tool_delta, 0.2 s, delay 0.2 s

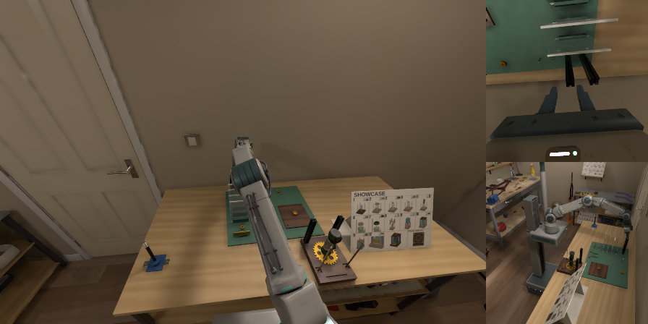R -8 588 784, -4 96 27, -99 0 -12, 38. Base. Camera 810, 0 55 83, 100 0 0

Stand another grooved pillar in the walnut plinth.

R494510515500499500500 B500500500
